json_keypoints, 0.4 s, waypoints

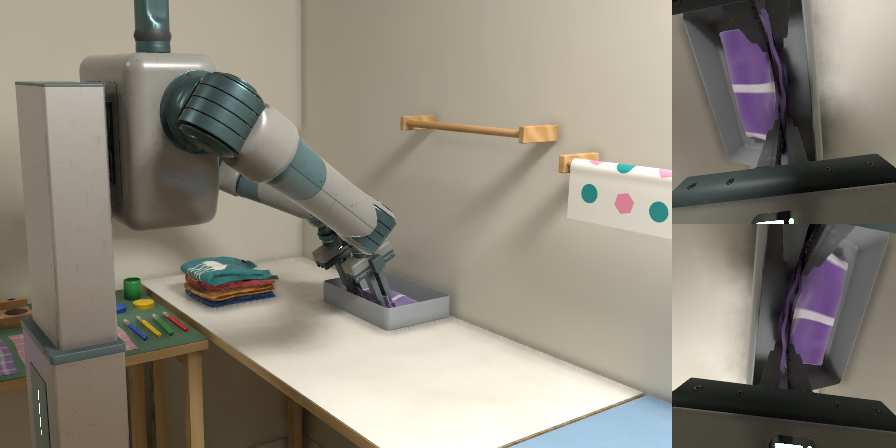R 703 149 38, 42 0 -91, 91 1 42, 10. L 704 286 40, 42 -1 -91, -91 0 -42, 9. Base. Camera -432 -1321 631, 54 82 -20, 83 -55 1
{"right": {"points": [653.3, 148.9, 147.2, 689.4, 149.3, 31.8, 717.0, 149.5, 44.5]}, "left": {"points": [653.4, 286.8, 148.9, 690.7, 286.2, 33.9, 717.2, 286.1, 46.2]}, "base": [0.0, 0.0, 0.000]}

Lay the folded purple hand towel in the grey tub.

{"right": {"points": [652.5, 149.7, 143.0, 689.8, 150.1, 28.2, 712.9, 150.3, 38.6]}, "left": {"points": [652.3, 287.3, 143.5, 690.5, 286.8, 29.1, 713.1, 286.7, 39.3]}, "base": [-0.2, 0.0, -0.001]}
